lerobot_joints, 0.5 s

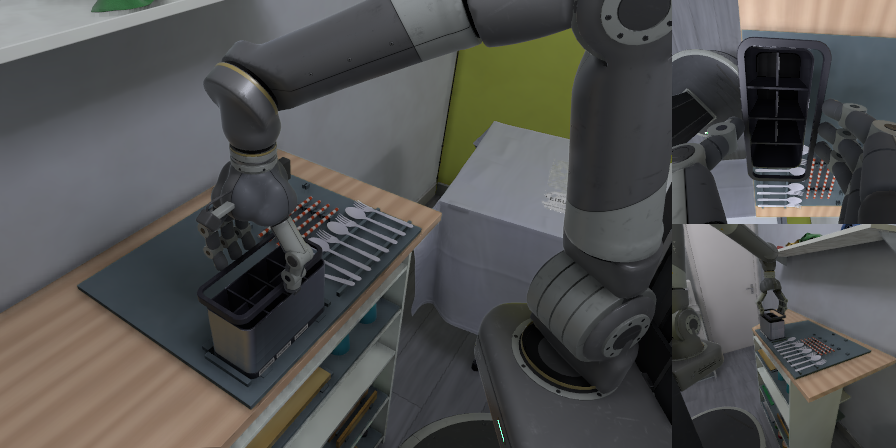R joints -22 7 -39 112 -16 72 -3, 495 -119 156, 2 -2 -100, 80 -60 3, 91, tips 0 -61 175, 30 53 178, 0 53 178, -30 53 178. Torso joints 566. Base. Camera 404 475 681, -3 -80 -60, -100 2 2
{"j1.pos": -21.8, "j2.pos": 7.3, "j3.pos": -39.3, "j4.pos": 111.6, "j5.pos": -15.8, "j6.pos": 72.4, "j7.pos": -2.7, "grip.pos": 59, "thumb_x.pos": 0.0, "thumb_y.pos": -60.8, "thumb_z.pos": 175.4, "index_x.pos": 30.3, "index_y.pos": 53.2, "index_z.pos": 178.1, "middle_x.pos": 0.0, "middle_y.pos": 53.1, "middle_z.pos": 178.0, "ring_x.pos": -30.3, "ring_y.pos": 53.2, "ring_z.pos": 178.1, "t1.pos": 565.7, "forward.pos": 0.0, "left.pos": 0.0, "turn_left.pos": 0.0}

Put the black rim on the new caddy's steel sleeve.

{"j1.pos": -22.1, "j2.pos": 6.8, "j3.pos": -39.1, "j4.pos": 113.2, "j5.pos": -15.8, "j6.pos": 71.5, "j7.pos": -1.9, "grip.pos": 50, "thumb_x.pos": 0.0, "thumb_y.pos": -50.8, "thumb_z.pos": 175.5, "index_x.pos": 30.3, "index_y.pos": 48.2, "index_z.pos": 178.0, "middle_x.pos": 0.0, "middle_y.pos": 48.3, "middle_z.pos": 177.9, "ring_x.pos": -30.3, "ring_y.pos": 47.5, "ring_z.pos": 178.0, "t1.pos": 565.7, "forward.pos": 0.0, "left.pos": 0.0, "turn_left.pos": 0.0}
